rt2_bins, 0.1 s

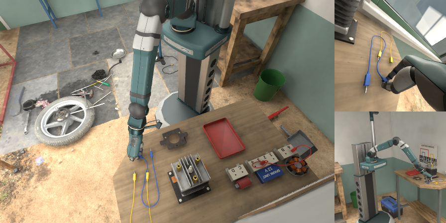R 657 282 835, 1 -1 -100, 91 42 0, 2, tips 17 32 125, 17 54 126, 6 44 71. Base. Camera 760 624 1631, -38 -43 -82, -71 71 -5

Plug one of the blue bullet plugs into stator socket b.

0 128 128 128 118 122 143 255 128 128 128 128 128 128 128 128 128 128 128 128
